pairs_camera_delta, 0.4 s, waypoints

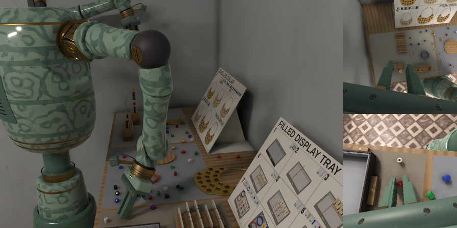R -138 280 955, -42 90 8, -42 -27 86, 13. L -152 -352 1616, 41 89 20, -24 32 -92, 26. Base. Camera 591, -4 -95 -32

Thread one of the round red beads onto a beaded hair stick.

R: position x=-4 y=-51 z=+36 rotation rx=+0.1 ry=-0.3 rz=-0.5 grip=-3 | L: position x=+0 y=+0 z=+0 | base forward=+0 left=+0 turn_left=+0.0
